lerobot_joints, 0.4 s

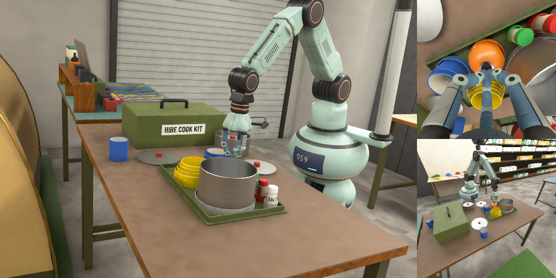R joints 1 31 98 0 42 -22, 504 -13 104, 1 0 -100, 94 35 1, 0, tips 0 -5 146, 5 4 146, -4 4 147. Torso joints 274. Base. Camera 1362 762 490, -66 -70 -28, -74 67 9
{"j1.pos": 1.3, "j2.pos": 31.4, "j3.pos": 98.4, "j4.pos": -0.1, "j5.pos": 41.5, "j6.pos": -22.0, "grip.pos": 0, "thumb_x.pos": 0.0, "thumb_y.pos": -4.6, "thumb_z.pos": 146.0, "index_x.pos": 5.4, "index_y.pos": 3.5, "index_z.pos": 146.1, "middle_x.pos": -4.4, "middle_y.pos": 3.8, "middle_z.pos": 146.5, "t1.pos": 274.5, "forward.pos": 0.0, "left.pos": 0.0, "turn_left.pos": 0.0}

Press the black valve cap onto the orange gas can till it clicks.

{"j1.pos": 1.7, "j2.pos": 28.8, "j3.pos": 100.6, "j4.pos": 0.1, "j5.pos": 42.1, "j6.pos": -23.0, "grip.pos": 15, "thumb_x.pos": 0.0, "thumb_y.pos": 6.9, "thumb_z.pos": 134.5, "index_x.pos": -12.6, "index_y.pos": -6.5, "index_z.pos": 127.6, "middle_x.pos": 14.1, "middle_y.pos": -7.7, "middle_z.pos": 127.5, "t1.pos": 274.6, "forward.pos": 0.1, "left.pos": 0.1, "turn_left.pos": 0.0}
